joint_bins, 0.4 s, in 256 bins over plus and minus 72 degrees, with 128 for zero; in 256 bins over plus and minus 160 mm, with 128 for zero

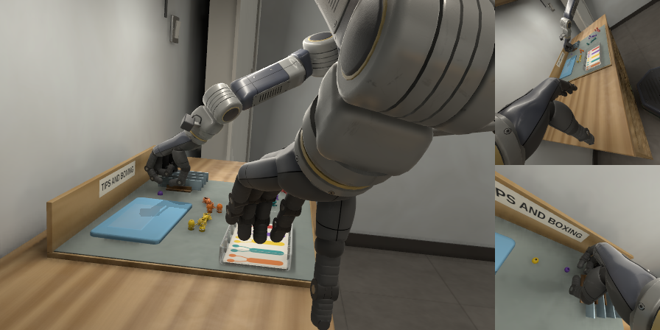R joints 38 90 -115 74 55 -46 74, 644 -250 28, 4 0 -100, 97 -25 4, 7, tips 17 31 106, 18 63 107, 6 43 74, -10 40 66, -22 39 60. L joints 16 107 113 90 -96 -115 -165, 349 393 146, 8 -18 -98, -40 89 -20, 96, tips 15 12 123, 21 -106 124, 4 -106 125, -13 -107 122, -28 -104 102. Torso joints 509. Base. Camera 358 780 313, 10 -97 -21, -99 -11 8

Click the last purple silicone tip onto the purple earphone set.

128 126 128 126 129 134 120 20 128 128 128 128 128 128 128 128 128 128 128 128 128 128 128 128 128 128 128 128 128 128 255 128 128 128 128 128 128 128 128 128 128 128 128 128 128 128 128 128 128 128
